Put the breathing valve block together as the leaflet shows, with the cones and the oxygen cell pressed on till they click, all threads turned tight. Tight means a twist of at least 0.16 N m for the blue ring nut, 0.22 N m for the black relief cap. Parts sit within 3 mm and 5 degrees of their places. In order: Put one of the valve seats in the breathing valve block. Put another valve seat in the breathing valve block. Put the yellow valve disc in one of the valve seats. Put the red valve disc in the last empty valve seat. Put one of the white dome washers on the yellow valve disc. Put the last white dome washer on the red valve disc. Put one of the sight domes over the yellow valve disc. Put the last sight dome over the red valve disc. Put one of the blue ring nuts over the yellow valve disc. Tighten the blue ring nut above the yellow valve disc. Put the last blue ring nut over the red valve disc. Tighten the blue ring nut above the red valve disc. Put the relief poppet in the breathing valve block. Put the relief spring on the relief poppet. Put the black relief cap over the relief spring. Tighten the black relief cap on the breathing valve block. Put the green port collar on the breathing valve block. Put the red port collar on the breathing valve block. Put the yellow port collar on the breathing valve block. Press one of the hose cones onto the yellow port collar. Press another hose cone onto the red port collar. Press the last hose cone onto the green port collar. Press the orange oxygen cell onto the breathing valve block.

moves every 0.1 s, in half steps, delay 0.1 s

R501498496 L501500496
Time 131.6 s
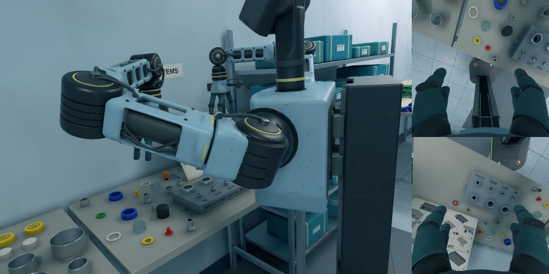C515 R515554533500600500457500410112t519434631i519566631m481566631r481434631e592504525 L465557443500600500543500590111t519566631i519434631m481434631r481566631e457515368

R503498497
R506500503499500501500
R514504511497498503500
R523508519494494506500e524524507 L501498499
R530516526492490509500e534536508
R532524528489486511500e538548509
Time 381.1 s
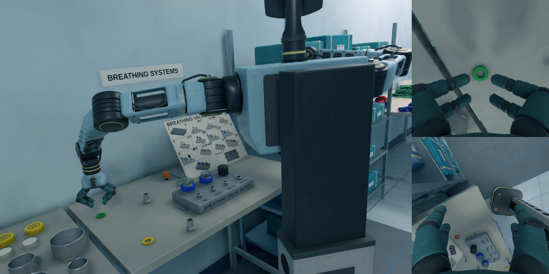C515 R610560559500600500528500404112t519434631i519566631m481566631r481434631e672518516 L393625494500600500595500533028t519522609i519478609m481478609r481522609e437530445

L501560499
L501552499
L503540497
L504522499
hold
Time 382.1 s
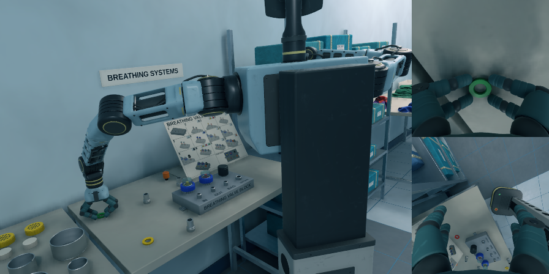C515 R610560559500600500528500404112t519434631i519566631m481566631r481434631e672518516 L393636494500600500595500533019t519518609i519482609m481482609r481518609e437533452

Li500505501m500504501r500496501
Lt500496501m500504501r500496501
Lt500496501i500504501m500504501r500498501
Lt499500500i500501500m500501500r500499500
Lt500499499i500503498m500502498r500497498
Lt500499498i500504497m500503497r500496497
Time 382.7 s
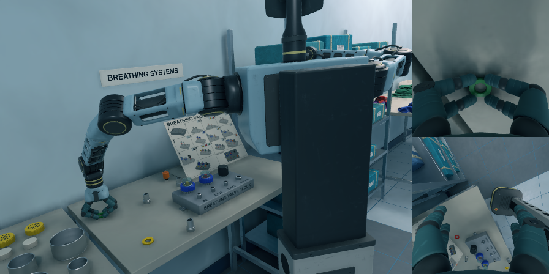C515 R610560559500600500528500404112t519434631i519566631m481566631r481434631e672518516 L393636494500600500595500533010t518513609i519487609m481486609r481514609e437533452

hold
Li500503498
hold
hold
L504482499500502500500
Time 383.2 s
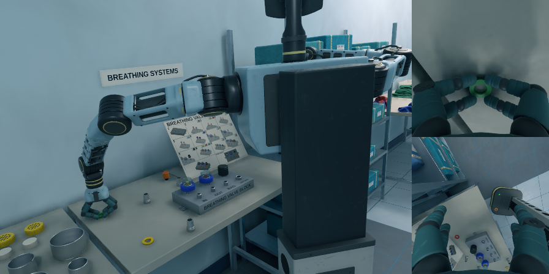C515 R610560559500600500528500404112t519434631i519566631m481566631r481434631e672518516 L393636494500600500595500532010t519513608i519487608m481487608r481514608e437533452

L511464500500504500500
L540440505500514500500
L574428513500524500500
L604428520500536500500
L619438524500542500500e512486436
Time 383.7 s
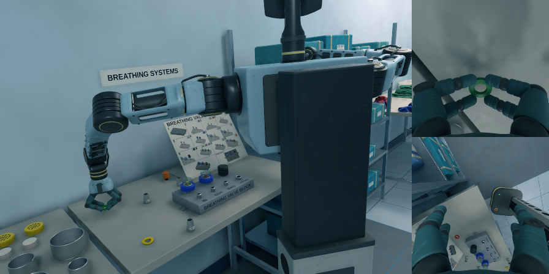C515 R609560559500600500528500404112t519434631i519566631m481566631r481434631e672518516 L401627495500600500597500524010t519514608i519487608m481487608r481514608e437530444

L628450526500550500500e512496450
L632458528499554499500
L635464528500558497500
L635468525500560497500
L635470525500564497500
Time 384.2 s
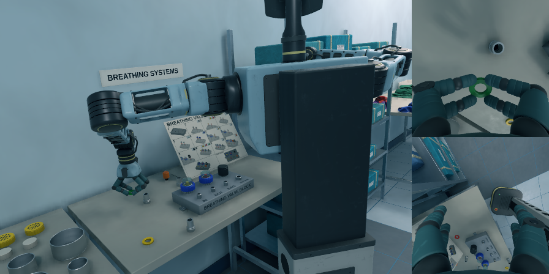C515 R610560559500600500528500404112t519434631i519566631m481566631r481434631e672518516 L430617501499600500599501483010t519514608i519487608m481487608r481514608e439528433

L636470526499566499500
L636470526499568499500
L636470526499568499500
L636470526500568497500
L638472525500568497500
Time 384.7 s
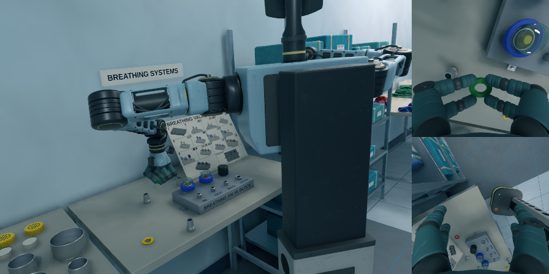C515 R610560559500600500528500404112t519434631i519566631m481566631r481434631e672518516 L457611507499600500579501439010t519514608i519487608m481487608r481514608e438528438

L638472525500566497500
L636472526499566499500
L636474526499562499500e497508609
L636478526499560499500e506502623
L636486526501556499500
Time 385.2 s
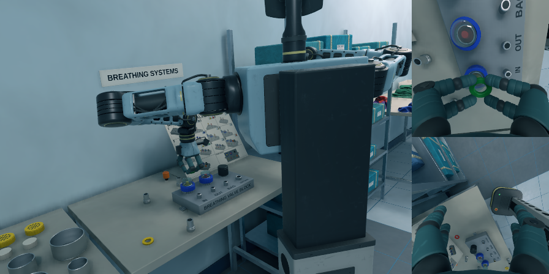C515 R610560559500600500528500404112t519434631i519566631m481566631r481434631e672517516 L486605513499600500543500410010t519514608i519487608m481487608r481514608e437529458

L635496525501552499500
L629520525501546499500
L616540521499540499500
L584552514500530497500
L550548506500520497500
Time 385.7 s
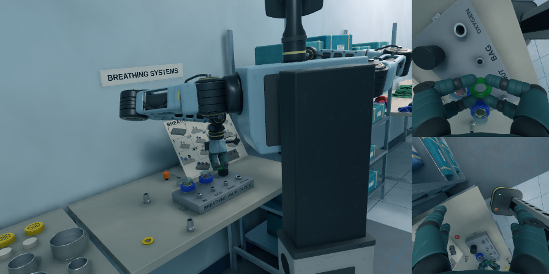C515 R610560559500600500528500404112t519434631i519566631m481566631r481434631e672517516 L511609518499600499512500401010t519514608i519487608m481487608r481514608e446533485

L521534501
L504518499501504499500
hold
L499500499
hold
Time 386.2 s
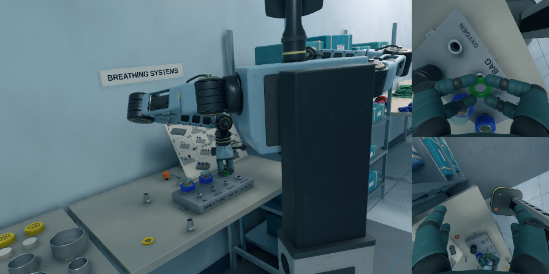C515 R610560559500600500528500404112t519434631i519566631m481566631r481434631e672518516 L514614518500600500507500400010t519514608i519487608m481487608r481514608e448535487

hold
L499510499
L496520499
L496528499
L497530500
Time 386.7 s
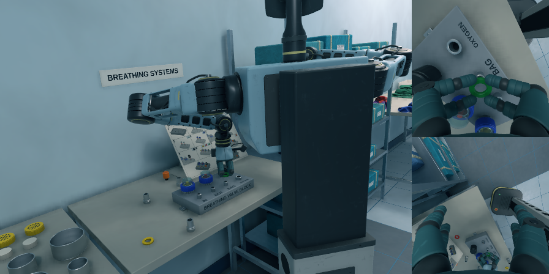C515 R610560559500600500528500404112t519434631i519566631m481566631r481434631e672518516 L513616518500600500507500400010t519514608i519487608m481487608r481514608e448536487

L500530500
L500530497
L500530497
L500530497
L500526497
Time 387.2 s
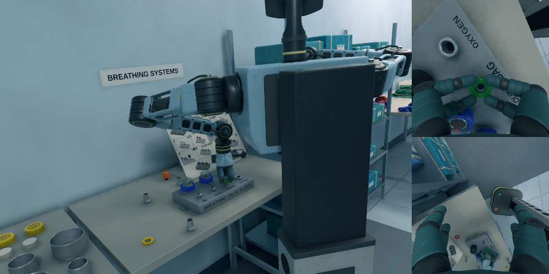C515 R610560559500600500528500404112t519434631i519566631m481566631r481434631e672518516 L513623518500600500507500400010t519514608i519487608m481487608r481514608e449539488

L499518499
L499510499m500502499
hold
hold
hold
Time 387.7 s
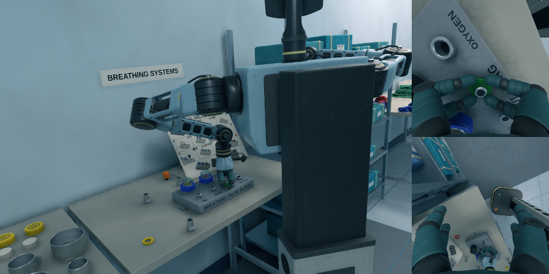C515 R610560559500600500528500404112t519434631i519566631m481566631r481434631e672518516 L513626518500600500507500400010t519514608i519487608m481487608r481514608e450540488

Li500502498r500498498
Lt500499500i500501500m500501500r500499500
Lt500501500i500499500m500499500r500501500
Lt500504500i500497500m500497500r500503500
Lt500506500i500495500m500494500r500505500
Lt500508500i500491500m500492500r500508500
hold
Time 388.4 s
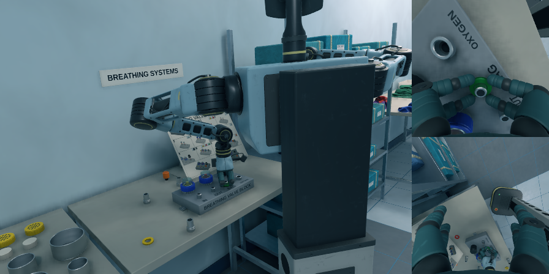C515 R610560559500600500528500404112t519434631i519566631m481566631r481434631e672518516 L513626518500600500507500400020t519519608i519482609m481482609r481518609e450540488

hold
L501496499
L501480499t500500501
L501458499m500499501
L500420497
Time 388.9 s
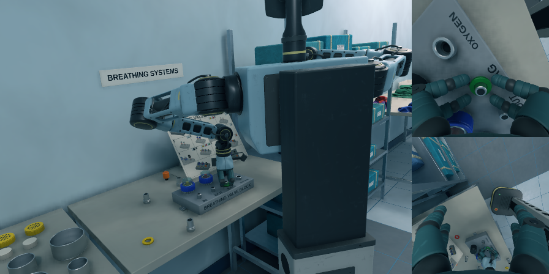C515 R610560559500600500528500404112t519434631i519566631m481566631r481434631e672518516 L513624518500600500507500400029t519522609i519477609m481478609r481522609e450540488

L500388497
L500366497e483440486
L500362500499498501500
L500372520499488501500
L501396542499474501500
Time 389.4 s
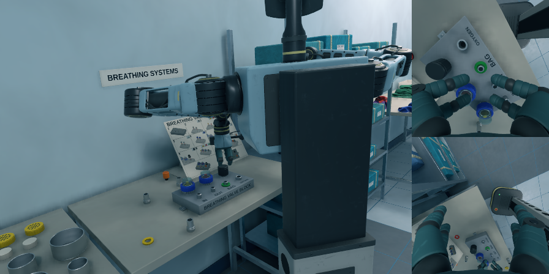C515 R610560559500600500528500404112t519434631i519566631m481566631r481434631e672518516 L513598519500600501509501400029t519522609i519477609m481477609r481523609e446528485

L501444579499448499500
L505492607499422499500
L503530626500400500500
L505548630501384501500e555516570
Re499500501 L503556629501376501500
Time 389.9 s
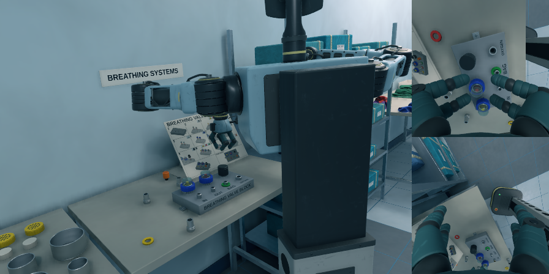C515 R610560559500600500528500404112t519434631i519566631m481566631r481434631e672518516 L514595540500600499560499420029t519522609i519477609m481477609r481523609e453528496

L503560626503372500500e566528564
L502564624503372500500
L502572622504376501500
L503578617504386501500
L503584609504400501500
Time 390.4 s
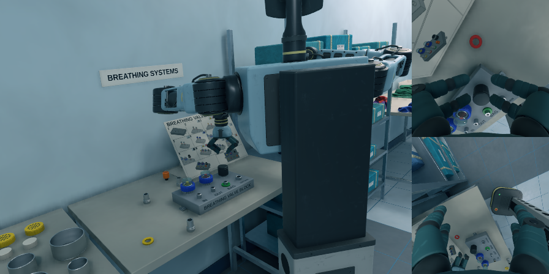C515 R610560559500600500528500404112t519434631i519566631m481566631r481434631e672517516 L515608567500600498600500497029t519522609i519477609m481477609r481523609e469535509

L501576579504426501500
L501560548504452501500
L497536520504474501500
hold
hold
